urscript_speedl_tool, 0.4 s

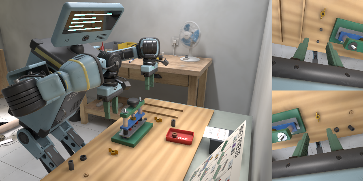R -100 386 820, 0 100 0, -45 0 -89, 44. L 69 386 1151, 1 100 0, -46 0 -89, 44. Base. Camera 1390, 0 33 94, 100 1 0

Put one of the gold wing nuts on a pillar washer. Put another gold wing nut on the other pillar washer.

speedl(in_tool([0.001, 0.001, 0.162, 0.00, 0.00, 0.00]), a=5) # right
rq_move(153) # right
speedl(in_tool([0.064, 0.011, 0.142, 0.00, 0.00, 0.17]), a=5) # left
rq_move(154) # left
set_base([0.000, 0.000, 0.000])
